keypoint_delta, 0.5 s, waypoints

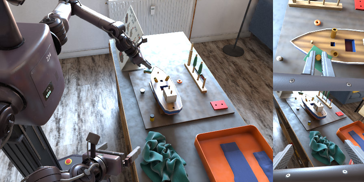R -57 623 384, 42 52 75, 91 -28 -31, 110. L 62 766 996, 63 77 12, 19 0 -98, 13. Base. Camera 945, -1 69 72, 100 1 0

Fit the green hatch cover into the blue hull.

R500500500 L535474487488499443511499419 B500500500
